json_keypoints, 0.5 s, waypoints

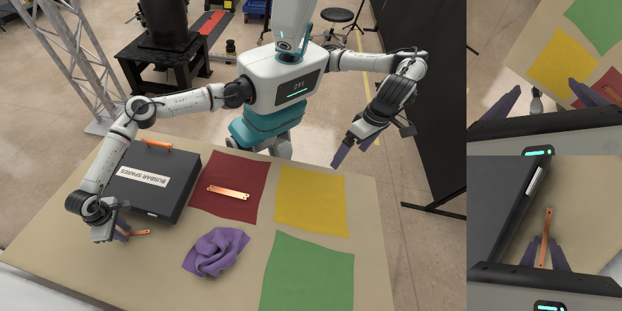R 199 -781 15, 0 0 -100, 92 -40 0, 30. L 441 -7 217, 0 0 -100, 0 -100 0, 128. Base. Camera 612 -551 780, -53 30 -79, 51 86 -2
{"right": {"points": [199.0, -780.7, 135.2, 176.0, -770.7, 15.2, 222.1, -790.7, 15.2]}, "left": {"points": [440.7, -7.2, 336.6, 440.8, -81.2, 216.7, 440.5, 66.8, 216.6]}, "base": [0.0, 0.0, 0.000]}

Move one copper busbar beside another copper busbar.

{"right": {"points": [199.1, -780.7, 134.9, 182.5, -773.1, 14.9, 215.7, -787.6, 14.9]}, "left": {"points": [440.7, -7.1, 336.6, 440.8, -81.1, 216.7, 440.5, 66.9, 216.6]}}
